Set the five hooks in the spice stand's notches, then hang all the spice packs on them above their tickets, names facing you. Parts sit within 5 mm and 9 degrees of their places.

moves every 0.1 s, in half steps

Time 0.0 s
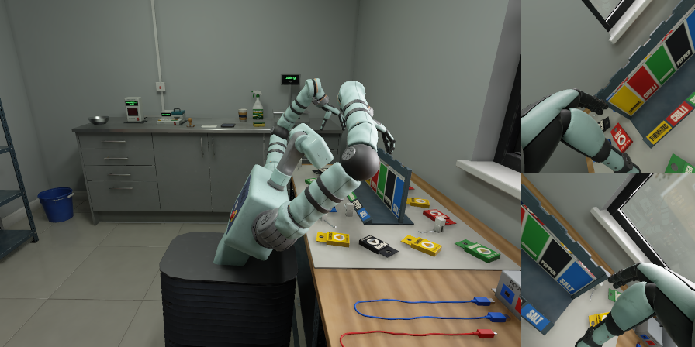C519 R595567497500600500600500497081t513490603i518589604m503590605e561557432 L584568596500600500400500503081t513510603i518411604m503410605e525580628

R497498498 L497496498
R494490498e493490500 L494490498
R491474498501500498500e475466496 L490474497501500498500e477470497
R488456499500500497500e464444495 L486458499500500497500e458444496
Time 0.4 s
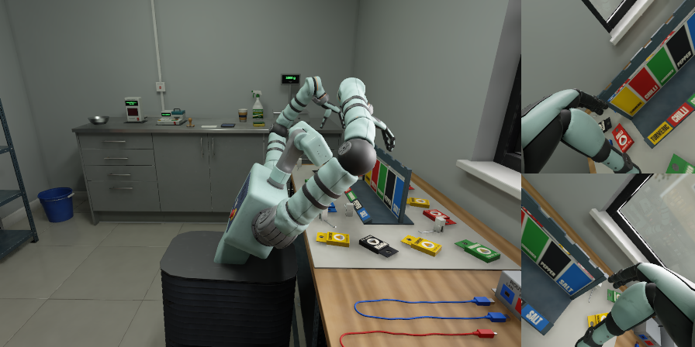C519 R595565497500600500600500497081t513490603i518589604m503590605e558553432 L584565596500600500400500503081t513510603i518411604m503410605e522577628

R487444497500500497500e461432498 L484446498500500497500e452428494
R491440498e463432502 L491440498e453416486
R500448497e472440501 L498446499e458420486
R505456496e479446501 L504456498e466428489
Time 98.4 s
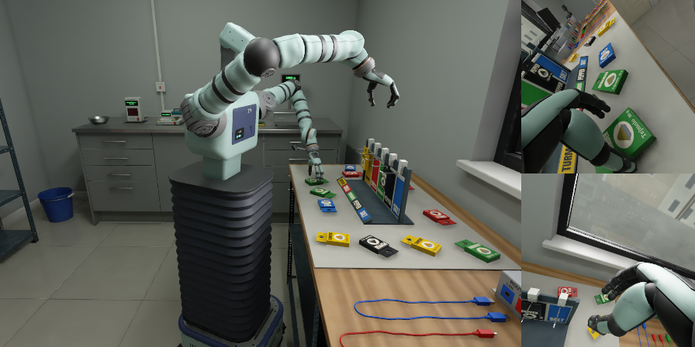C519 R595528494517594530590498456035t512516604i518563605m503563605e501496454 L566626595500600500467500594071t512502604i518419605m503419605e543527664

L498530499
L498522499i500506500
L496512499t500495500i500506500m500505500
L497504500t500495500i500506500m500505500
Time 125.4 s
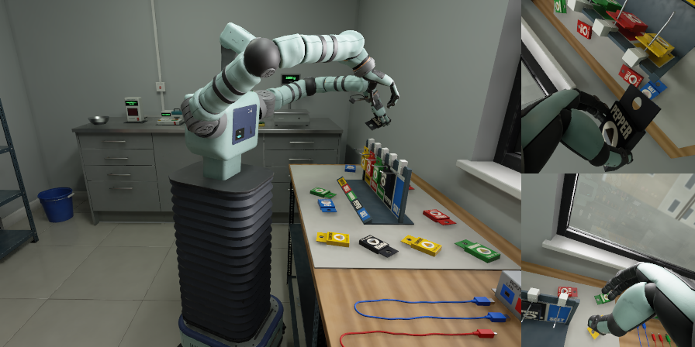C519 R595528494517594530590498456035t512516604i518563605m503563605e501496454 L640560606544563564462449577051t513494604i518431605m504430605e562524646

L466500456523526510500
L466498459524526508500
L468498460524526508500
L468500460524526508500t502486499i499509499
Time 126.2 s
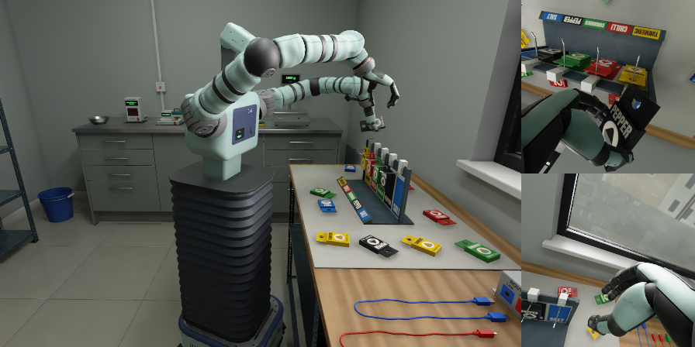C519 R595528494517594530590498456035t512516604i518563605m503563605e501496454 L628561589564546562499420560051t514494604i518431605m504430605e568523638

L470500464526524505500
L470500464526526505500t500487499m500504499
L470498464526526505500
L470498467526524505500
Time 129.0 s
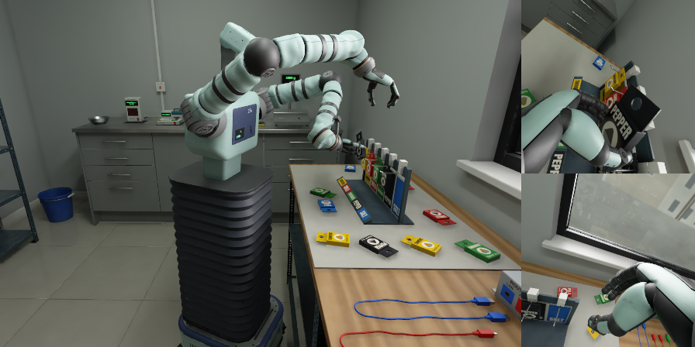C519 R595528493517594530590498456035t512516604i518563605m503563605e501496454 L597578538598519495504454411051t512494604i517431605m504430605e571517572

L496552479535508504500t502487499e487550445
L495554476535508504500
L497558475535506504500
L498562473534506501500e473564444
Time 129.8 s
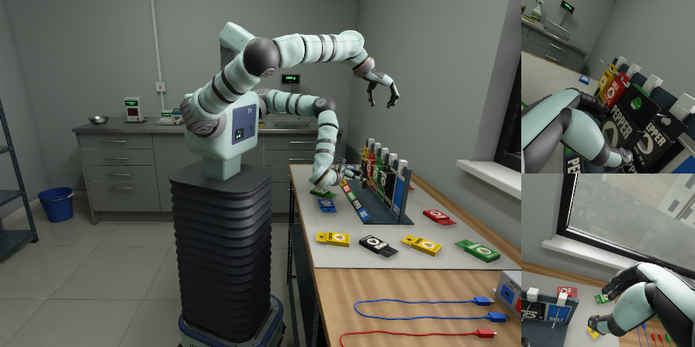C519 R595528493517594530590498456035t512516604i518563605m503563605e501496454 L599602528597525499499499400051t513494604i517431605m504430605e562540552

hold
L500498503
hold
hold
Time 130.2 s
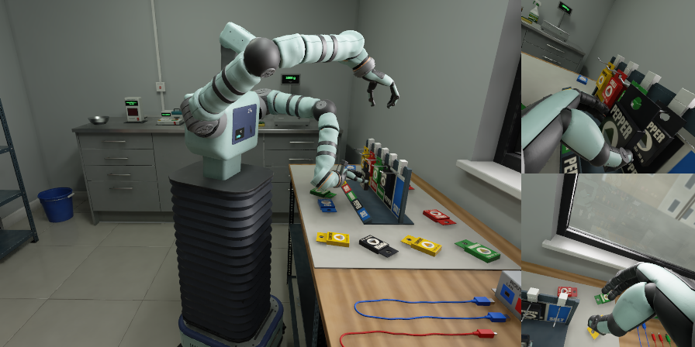C519 R595528493517594530590498456035t512516604i518563605m503563605e501496454 L600603528597524498498500400051t513494604i517431605m504430605e563542552

hold
hold
L499498504
L501498506
hold
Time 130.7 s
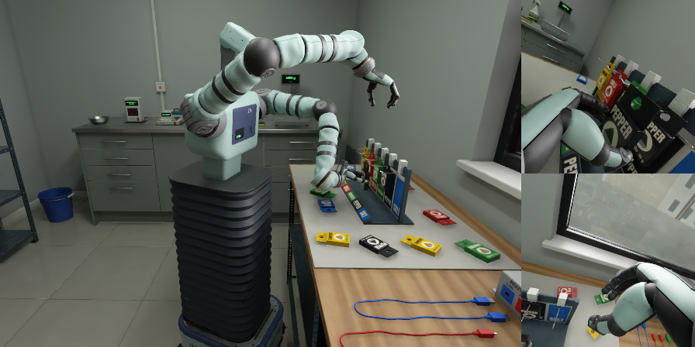C519 R595528493517594530590498456035t512516604i518563605m503563605e501496454 L600603528597524498498500400051t513494604i517431605m504430605e563542553

hold
hold
L500496503
L505494504t500486499i500509500
L510494503
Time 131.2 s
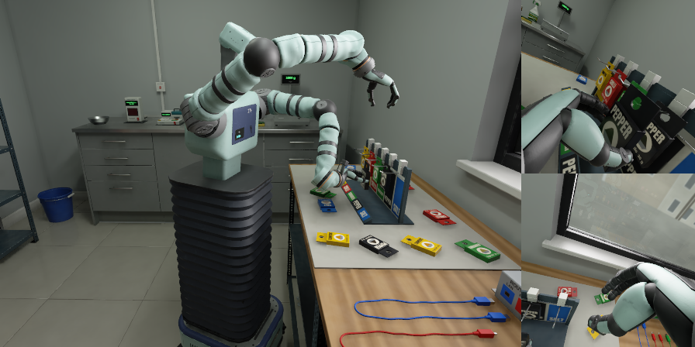C519 R595528493517594530590498456035t512516604i518563605m503563605e501496454 L601603528597524498498500400051t513494604i518431605m504430605e563542553

L518496503
L523498503
L527498501
L529500502
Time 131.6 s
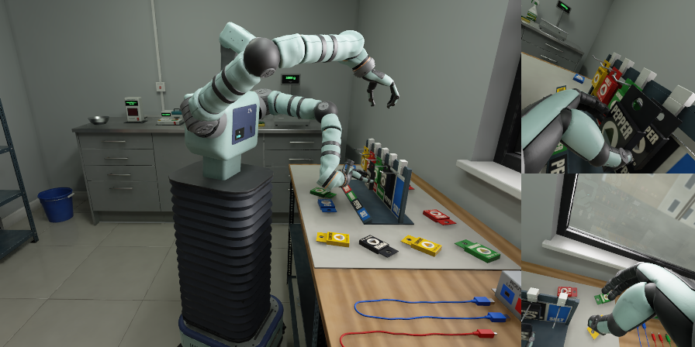C519 R595528493517594530590498456035t512516604i518563605m503563605e501496454 L606603528597524499499500400051t512494604i518431606m504430605e565544556

L529500502
L529500502
L527498501
L519498502
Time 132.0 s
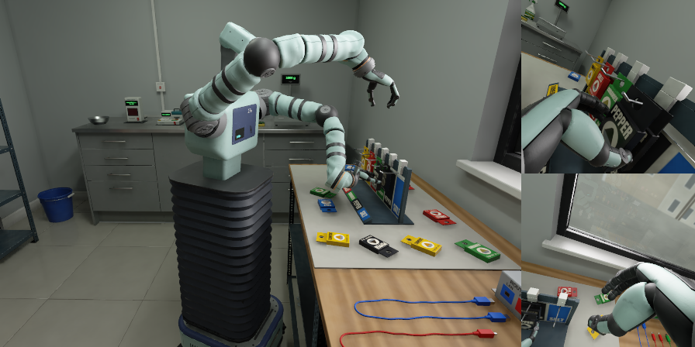C519 R595528493517594530590498456035t512516604i518563605m503563605e501496454 L612604528597524499499500400051t512494604i518431606m504430605e567548559

L509498502t501490500i500507500
L503500500t500497500i500502500m500501500
L499504502t500501500i500499500m500499500
Lt500501500m500498500
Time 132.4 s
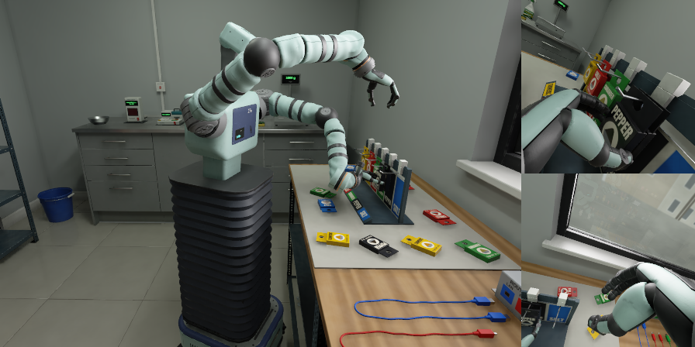C519 R595528493517594530590498456035t512516604i518563605m503563605e501496454 L615605528597524499498500400053t512495604i518430606m504429605e567550560

Lt500501500i500498500m500498500
Lt500502500i500498500m500497500
Lt500505500i500494500m500494500
Li500494500
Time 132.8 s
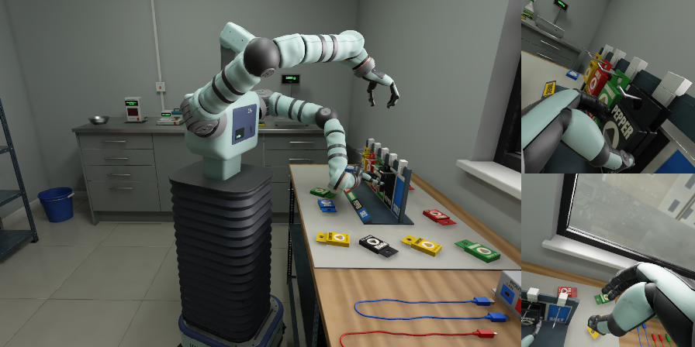C519 R595528493517594530590498456035t512516604i518563605m503563605e501496454 L615605528597524498498500400061t512499604i518425606m504424605e567550560

Lt501503500m500496500
hold
hold
L489496501
L475496503
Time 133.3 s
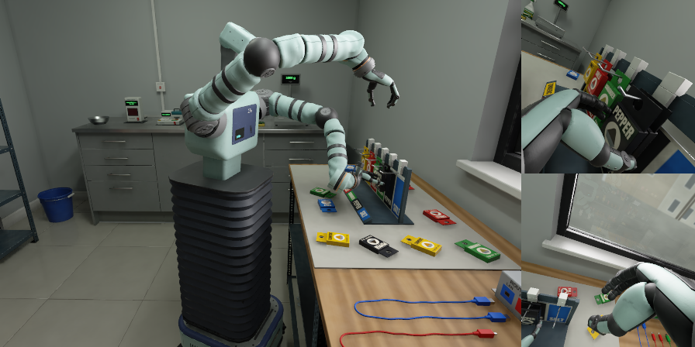C519 R595528493517594530590498456035t512516604i518563605m503563605e501496454 L614605528597524498498500400066t513500604i518422606m503422605e567550560

L458496506
L445496506500498500500
L442496506496492502500
L448498508489486504500t500502500i500497499m500497500
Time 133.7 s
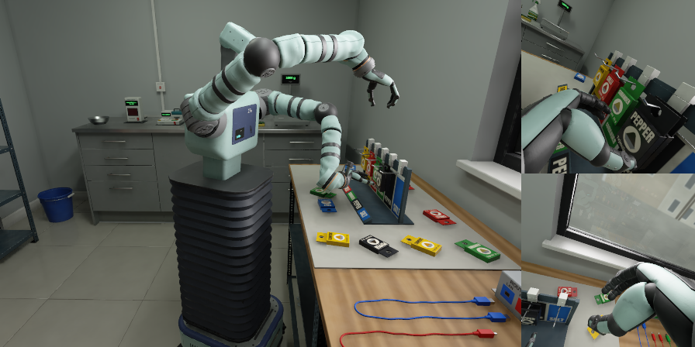C519 R595528493517594530590498456035t512516604i518563605m503563605e501496454 L604605529597525500500499400066t513500604i518422606m503422605e565544555

L461500511485478506500
L475502513481474508500i500497500
L481502515478472509500
L482502517478470509500
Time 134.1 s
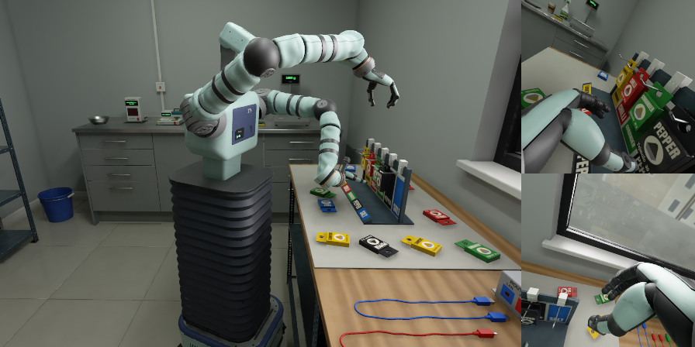C519 R595528493517594530590498456035t512516604i518563605m503563605e501496454 L597606532594531513518486403071t513502604i518419605m503419605e564541554

L484502518478470509500
L484502518477472510500
L482500517477472510500
L483500515478472509500
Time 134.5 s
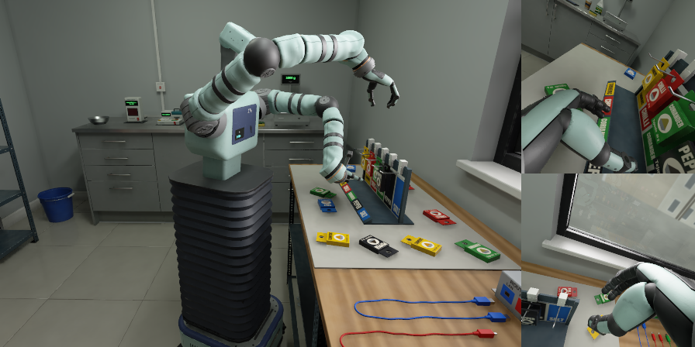C519 R595528493517594530590498456035t512516604i518563605m503563605e501496454 L593607536587541527540472413071t513502604i518419606m503419605e566538557

L484502518478472509500
L484502518478472509500e520500530
L484502518478470509500
L485502519478470509500
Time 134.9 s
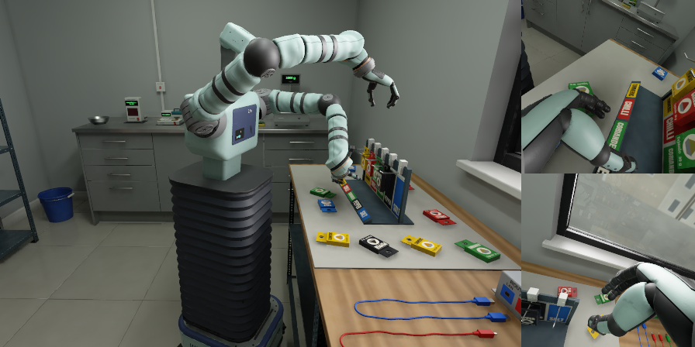C519 R595528493517594530590498456035t512516604i518563605m503563605e501496454 L590609539577551537560462429071t513502604i518419606m503419605e570537563

L485500519478472509500
L484502518478472509500
L484502518478472509500
L485500519478472509500
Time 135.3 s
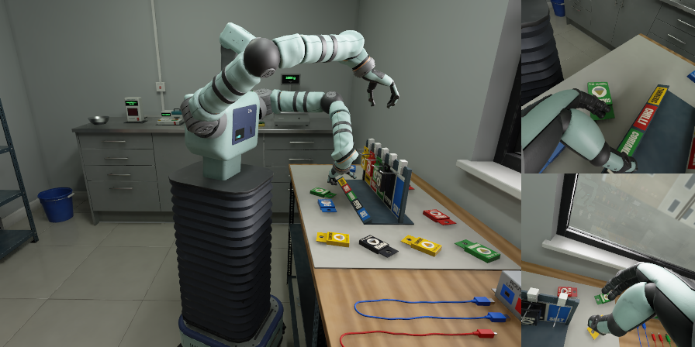C519 R595528493517594530590498456035t512516604i518563605m503563605e501496454 L586610543565563543575456451071t513502604i518419606m503419605e574536572

L485502519478472509500
L484502518477472510500
L484502518477472510500
L484502521478472509500
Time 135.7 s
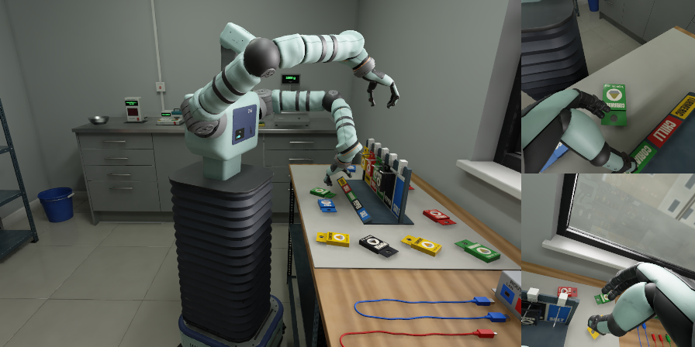C519 R595528493517594530590498456035t512516604i518563605m503563605e501496454 L583611547551574544586455476071t513502604i518419606m503419605e578536583

L484502521478472509500
L485502519478472509500
L484502518478472509500
L483502519478470509500
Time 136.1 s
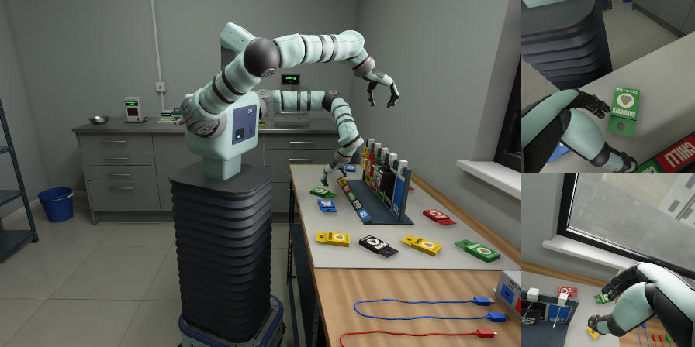C519 R595528493517594530590498456035t512516604i518563605m503563605e501496454 L579613551537584540591459502071t513502604i518419606m503419605e579537597

L484502521478470509500
L484502521477472510500
L483502519477472510500
L483502519478472509500
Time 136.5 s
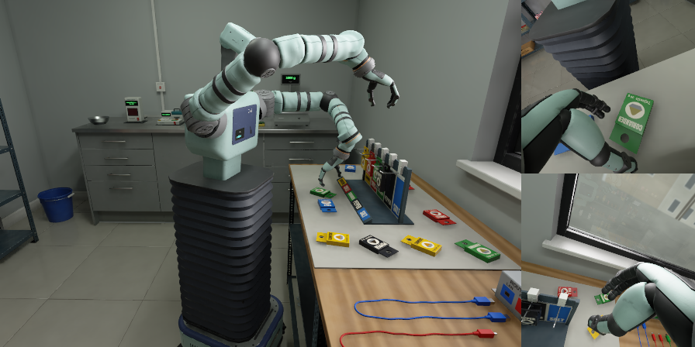C519 R595528493517594530590498456035t512516604i518563605m503563605e501496454 L575614555523592531590468529071t513502604i518419606m503419605e579539612

L484504521478472509500
L484504521478472509500
L483502519478472509500
L483502519477472510500
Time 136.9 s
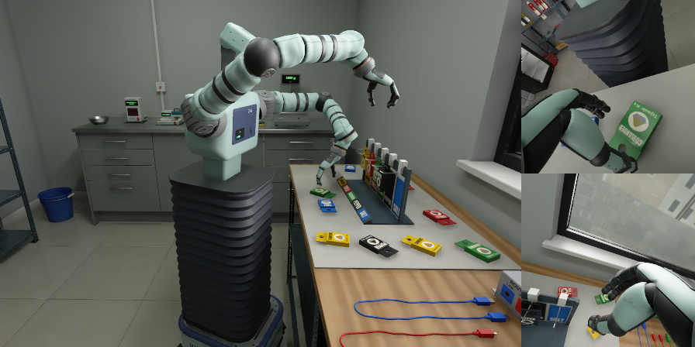C519 R595528493517594530590498456035t512516604i518563605m503563605e501496454 L572615559511597519583480552071t513502604i518419606m503419605e575541626

L483504519477472510500
L483504519478474509500
L485510516482476507500
L487516513485480506500
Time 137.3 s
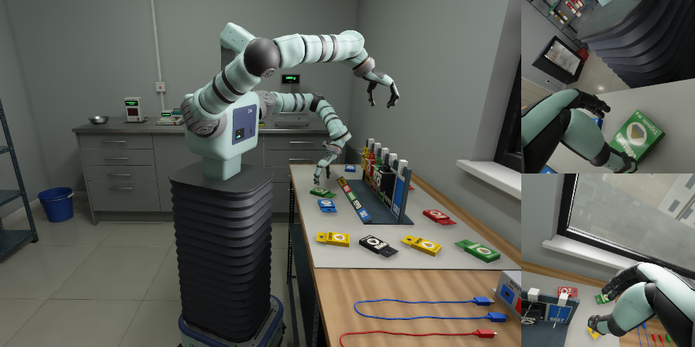C519 R595528494517594530590498456035t512516604i518563605m503563605e501496454 L568617563502600505571495570071t513502604i518419606m503419605e569543639

L491516508491488506500
L494514505496494502500
L497508500
hold
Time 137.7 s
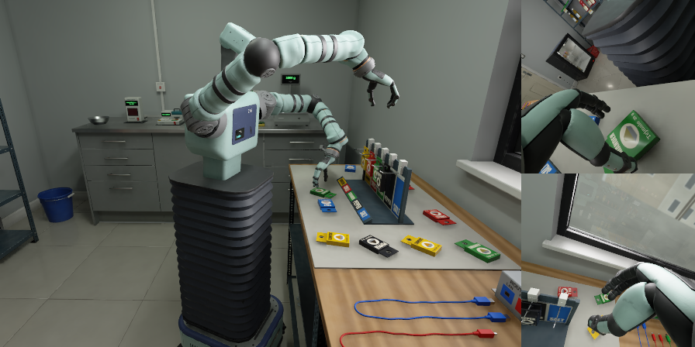C519 R595528494517594530590498456035t512516604i518563605m503563605e501496454 L567621564500600500567500574071t513502604i518419606m503419605e567545642

L496498499500500500500
hold
hold
L498504499
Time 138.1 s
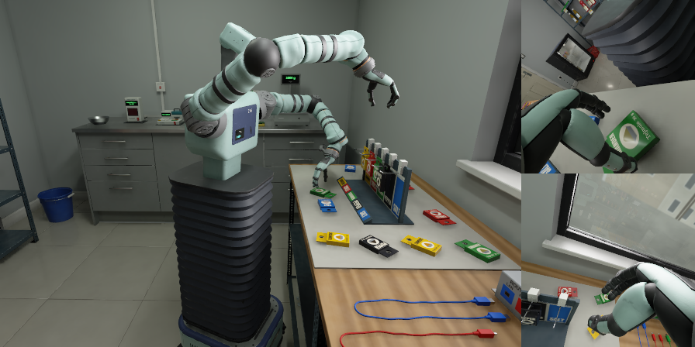C519 R595528494517594530590498456035t512516604i518563605m503563605e501496454 L567621564500600500567500574071t513502604i518419606m503419605e567545642

L497512498
L496522499
L496530499500498500500t500496500i500502500m500503500
L496532499t500494500i500504500m500505500
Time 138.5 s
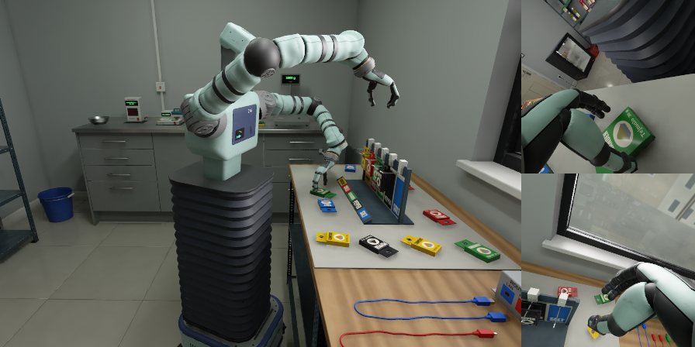C519 R595528493517594530590498456035t512516604i518563605m503563605e501496454 L567626564500600500567500575070t513502604i518419606m503419605e567549641

L496526499498500499500t500494500i500504500m500505500
L496516499t500494500i500504500m500505500
L497508498500500500500t500494500i500504500m500505500
Lt500494500i500504500m500505500
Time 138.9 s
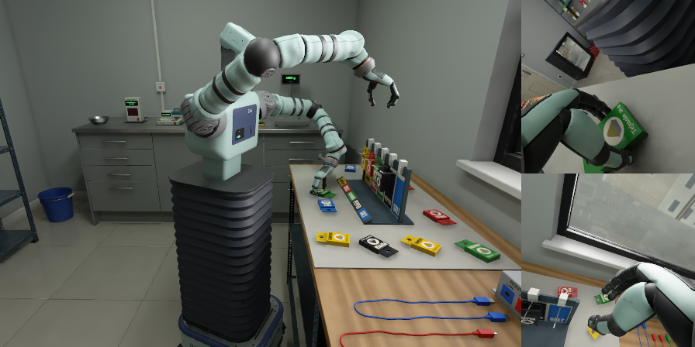C519 R595528494517594530590498456035t512516604i518563605m503563605e501496454 L567631564500600500567501575057t513494604i518424606m504426605e567552640

Lt500495500i500504500m500505500
Lt499500500i500504500m500500501
Lt500501500i500504500m500499500
Lt500495500i500501500m500502500
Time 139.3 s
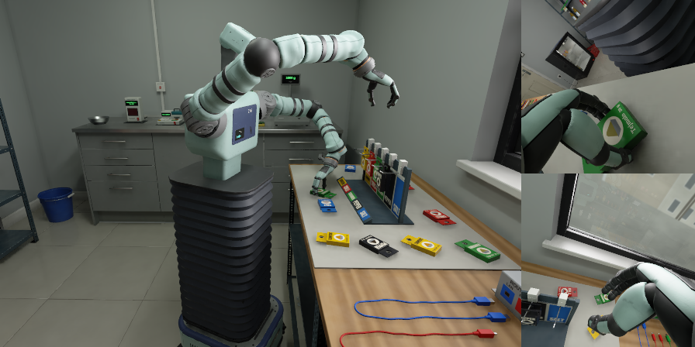C519 R595528493517594530590498456035t512516604i518563605m503563605e501496454 L567631563499600500566501575054t513494604i518428606m503427606e567552640

Lt501489500i500503500m500504499
Lt501484499i500506500m500505499
Lt501487499
Lt500487499i499508500m500506500
hold
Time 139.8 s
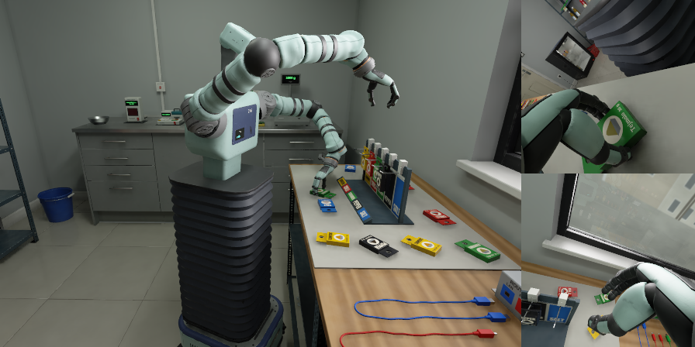C519 R595528494517594530590498456035t512516604i518563605m503563605e501496454 L567631564500600500566501575051t513491605i518428606m503427605e567552640

hold
L497498498
Le504496495
hold
hold
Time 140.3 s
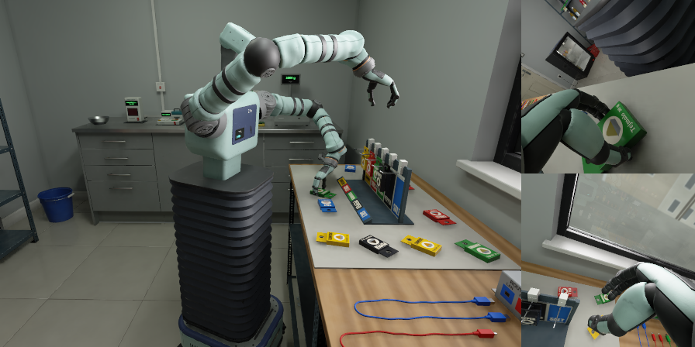C519 R595528494517594530590498456035t512516604i518563605m503563605e501496454 L567631563500600500566501575051t513491605i517428606m503428606e568551640

hold
L497488498
L498476499
L498464499498498496500
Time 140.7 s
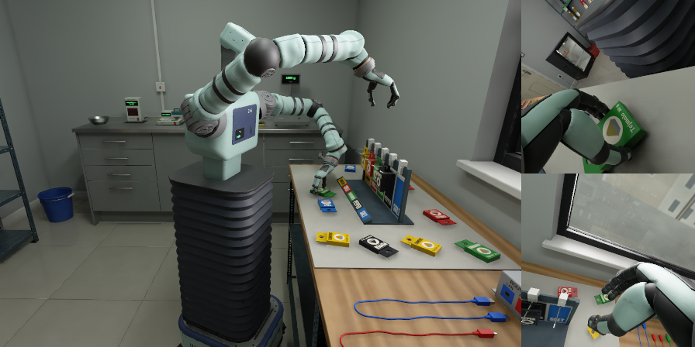C519 R595528494517594530590498456035t512516604i518563605m503563605e501496454 L567629563500600500566501575051t513491605i517428606m503428606e568550640

L498456499496496489500
L502454497493494482500
L505456496491492476500
L506460495489490471500
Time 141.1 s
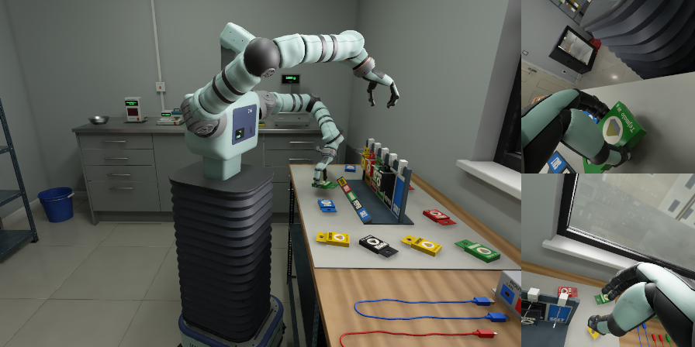C519 R595528494517594530590498456035t512516604i518563605m503563605e501496454 L568620563512599495563496578051t513491605i517428606m503428606e565543645

L508464493487488467500
L512468491487488467500
L517470491486488469500
L523472490487488467500
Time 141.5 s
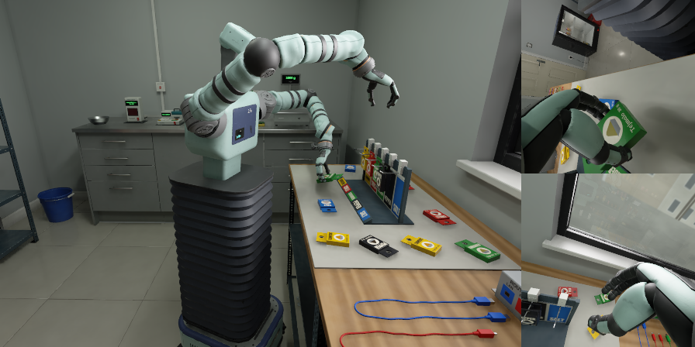C519 R595528494517594530590498456035t512516604i518563605m503563605e501496454 L572613561536592488553490584051t513491605i517428606m503428606e561538650

L529476489486488466500
L533478487486488466500
L537482485488488466500
L535488484488488466500
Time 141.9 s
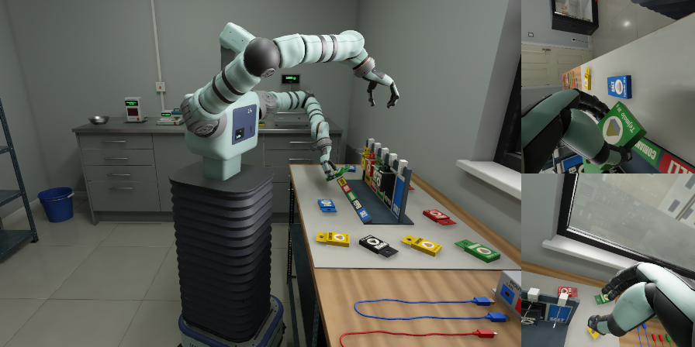C519 R595528494517594530590498456035t512516604i518563605m503563605e501496454 L581608558559579484542486590051t513491605i517428606m503428606e559541652

L532492484487488465500
L527494485487488465500
L521498486486488466500
L515500487486488466500
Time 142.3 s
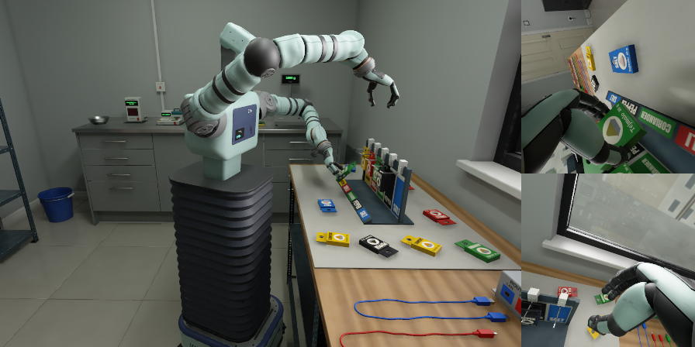C519 R595528494517594530590498456035t512516604i518563605m503563605e501496454 L588607555578560483531487594051t513491605i517428606m503428606e558553653

L510498487488488466500
L507494488488488466500
L506492489487486465500
L507490490487486465500
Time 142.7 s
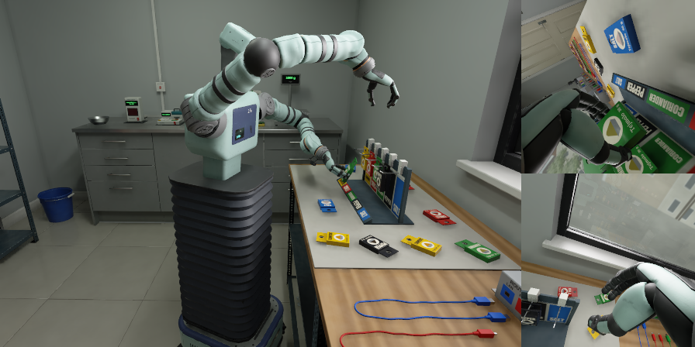C519 R595528494517594530590498456035t512516604i518563605m503563605e501496454 L590606553590541485520490597051t513491605i517428606m503428606e553569652

L507490490488488466500
L511492489488488466500e477560480
L517494488488488466500
L523496487489490471500
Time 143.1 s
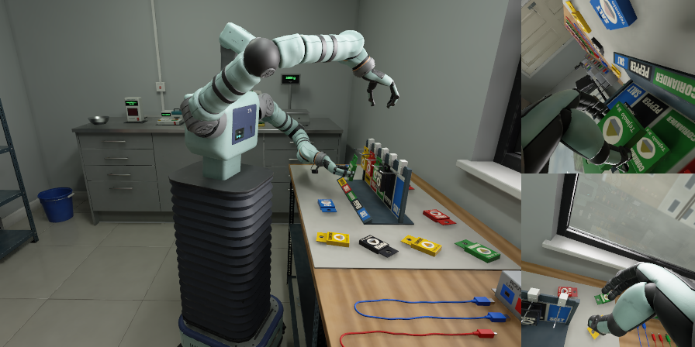C519 R595528494517594530590498456035t512516604i518563605m503563605e501496454 L594604550599513493508496600051t513491605i517428606m503428606e547583648

L527500488490492477500
L524500491494494485500
L518500496499498492500
L510498500
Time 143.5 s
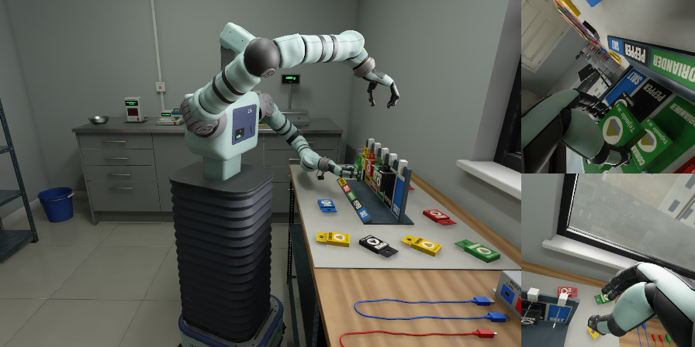C519 R595528493517594530590498456035t512516604i518563605m503563605e501496454 L600604549600501497503500600051t513491605i517428606m503428606e546588645

hold
hold
hold
L500498500
L506498499501500498500
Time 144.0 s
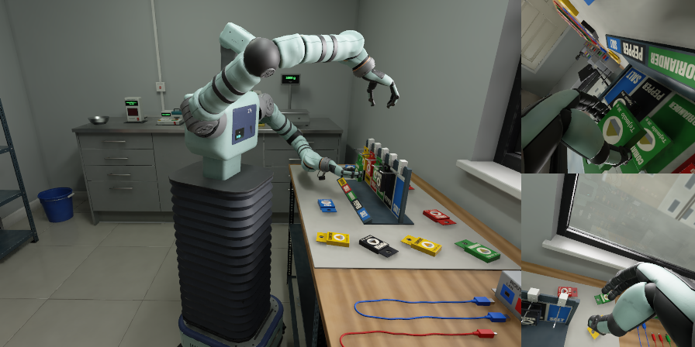C519 R595528493517594530590498456035t512516604i518563605m503563605e501496454 L601604549600500497503500600051t513491605i517428606m503428606e546588645

L512498501
L517498501502500497500
L523498500
L524500498
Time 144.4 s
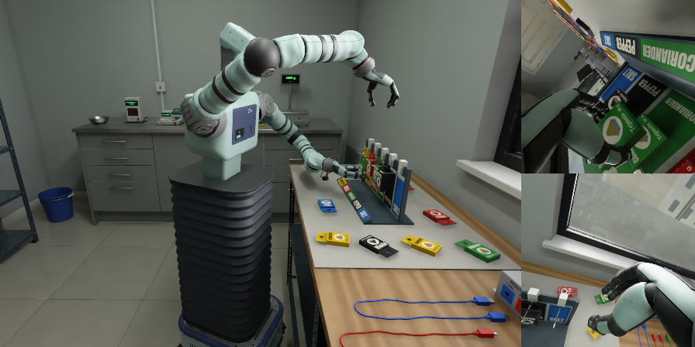C519 R595528494517594530590498456035t512516604i518563605m503563605e501496454 L605604549600498497503499600051t513491605i517428606m503428606e547587644

L528502499
L531500499
L528498499e516490489
L526500499
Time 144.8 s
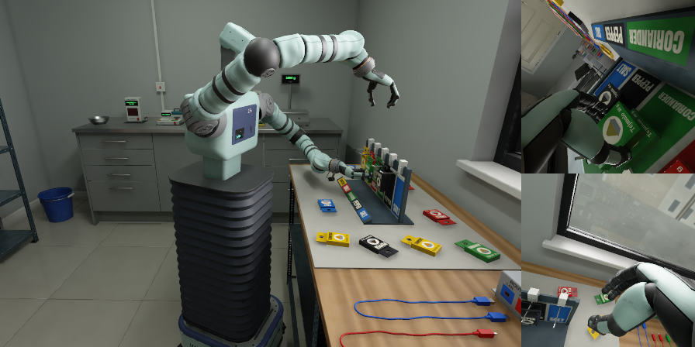C519 R595528494517594530590498456035t512516604i518563605m503563605e501496454 L612605549600498497503499600051t513491605i517428606m503428606e550586642

L518498499
L508498499t499490499i501506500m500504499
L503500500t500497500i500502500m500501500
L500502500t500501500i500499500m500499500
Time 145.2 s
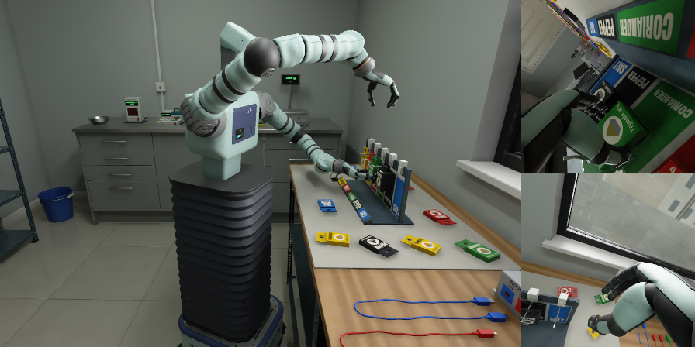C519 R595528494517594530590498456035t512516604i518563605m503563605e501496454 L615606549600498497503499600051t513492605i518428606m503428605e551586641

Lt500501500i499498500m500499500
Lt500501500i500498500m500498500
Lt500502500i500498500m500497500
Lt500507500i500495500m500494500
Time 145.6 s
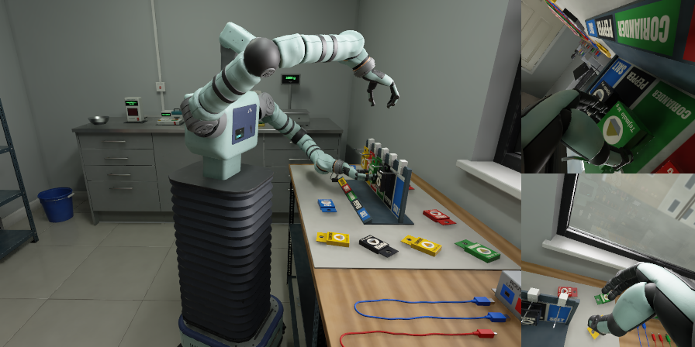C519 R595528493517594530590498456035t512516604i518563605m503563605e501496454 L615606549600498497503499600056t513494605i517425606m503425606e551586641

Li500495500m500496500
Li500497500
Li500500499
L496498499i500501500
L487498500
